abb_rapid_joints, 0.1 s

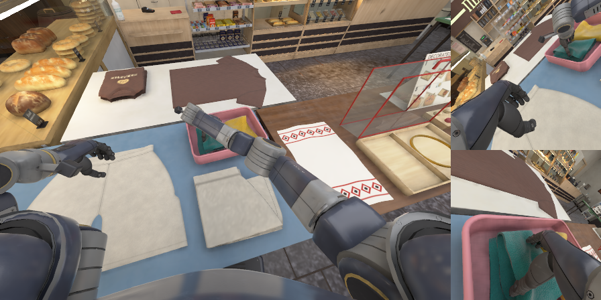R joints -25 68 -56 27 14 -77 82, 635 82 33, -1 0 -100, 88 -48 -1, 96, tips 15 -11 123, 21 104 125, 4 108 124, -13 105 122, -27 102 104. L joints 104 51 -56 131 68 -96 5, 334 368 212, 8 0 -100, -100 0 -8, 40, tips 15 -19 124, 21 -74 126, 4 -74 125, -13 -75 122, -27 -77 110. Torso joints 602. Base. Head 0 54. Camera 106 2 613, 58 0 -81, 0 -100 0
T_ROB_R: MoveAbsJ [-24.9,67.8,-55.6,27.2,13.7,-77.0,82.0], vmax, fine, tool0;
T_ROB_R: g_MoveTo 96.0;
T_ROB_R: Set_thumb [15.2,-10.6,123.4];
T_ROB_R: Set_index [20.8,103.8,124.9];
T_ROB_R: Set_middle [4.0,108.3,124.4];
T_ROB_R: Set_ring [-13.0,104.6,121.9];
T_ROB_R: Set_little [-27.4,101.6,103.8];
T_ROB_L: MoveAbsJ [104.1,50.8,-55.9,131.3,68.4,-96.5,5.0], vmax, fine, tool0;
T_ROB_L: g_MoveTo 40.2;
T_ROB_L: Set_thumb [14.9,-19.1,124.2];
T_ROB_L: Set_index [21.3,-74.2,125.7];
T_ROB_L: Set_middle [4.2,-74.2,125.4];
T_ROB_L: Set_ring [-12.7,-74.6,121.7];
T_ROB_L: Set_little [-27.0,-77.2,109.5];
Set_torso [601.8];
Set_base [0.0,0.0,0.0];
Set_head [0.1,54.3];

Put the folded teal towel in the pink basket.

T_ROB_R: MoveAbsJ [-24.9,67.6,-55.6,27.8,13.7,-77.5,82.2], vmax, fine, tool0;
T_ROB_R: Set_thumb [15.0,-10.6,123.4];
T_ROB_R: Set_index [21.2,101.9,125.3];
T_ROB_R: Set_middle [4.0,103.6,125.3];
T_ROB_R: Set_ring [-12.5,104.8,121.5];
T_ROB_R: Set_little [-28.4,103.4,103.0];
T_ROB_L: g_MoveTo 39.8;
T_ROB_L: Set_thumb [15.1,-19.7,124.2];
T_ROB_L: Set_middle [4.2,-74.2,125.7];
T_ROB_L: Set_ring [-12.7,-74.7,121.7];
T_ROB_L: Set_little [-27.1,-77.3,109.5];
